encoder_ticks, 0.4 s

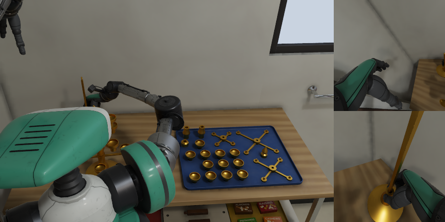R joints 103 48 -101 63 120 -42 5, 698 -249 91, -5 45 -89, 99 12 1, 7, tips 16 32 123, 16 63 124, 6 45 63, -10 43 56, -22 42 51. L joints 156 -3 -81 41 83 -113 54, 479 -4 586, 11 3 -99, -95 -28 -12, 96, tips 15 12 123, 21 -106 124, 4 -106 125, -13 -107 122, -28 -104 102. Torso joints 188. Base. Camera -484 89 967, 68 -44 -58, -54 -84 1
3221,2593,897,2770,3408,1573,2102,7,16,32,123,16,63,124,6,45,63,-10,43,56,-22,42,51,3823,2016,1130,2515,2991,765,2666,96,15,12,123,21,-106,124,4,-106,125,-13,-107,122,-28,-104,102,188,0,0,2048

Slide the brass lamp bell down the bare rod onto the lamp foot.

3218,2593,899,2768,3408,1574,2100,10,16,29,124,17,66,125,6,45,63,-10,43,56,-22,42,51,3823,2016,1130,2514,2991,765,2666,96,15,12,123,21,-106,124,4,-106,125,-13,-107,122,-28,-104,102,188,0,0,2048
